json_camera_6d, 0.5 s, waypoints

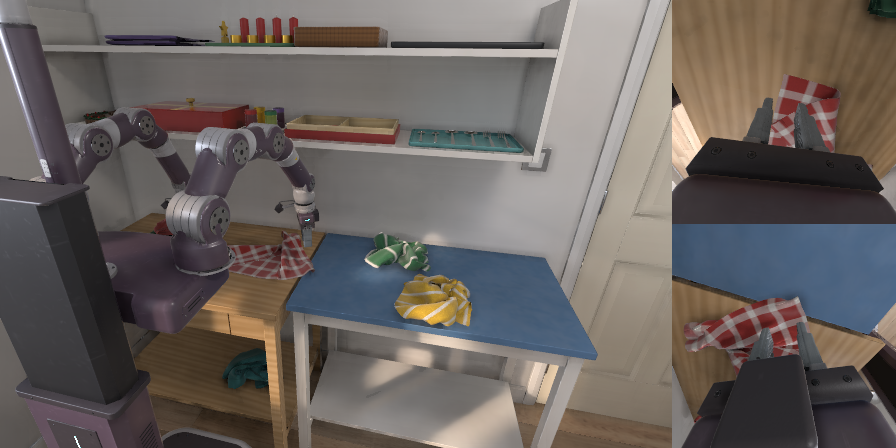R -104 58 1325, 1 87 49, 23 47 -85, 36. L -531 57 1380, -1 91 42, 35 -39 85, 32. Base. Camera 1537, 1 -91 -42
{"right": {"position": [-0.104, 0.058, 1.325], "rotation": [0.972, -0.125, 0.198, 0.233, 0.469, -0.852], "gripper": 0.036}, "left": {"position": [-0.531, 0.057, 1.380], "rotation": [-0.937, -0.156, 0.313, 0.349, -0.387, 0.853], "gripper": 0.032}, "base": [0.000, 0.000, 0.000]}

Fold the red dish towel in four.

{"right": {"position": [-0.101, 0.082, 1.322], "rotation": [0.923, -0.156, 0.353, 0.386, 0.402, -0.830], "gripper": 0.033}, "left": {"position": [-0.531, 0.057, 1.380], "rotation": [-0.936, -0.159, 0.315, 0.352, -0.390, 0.851], "gripper": 0.032}, "base": [0.001, 0.000, 0.000]}
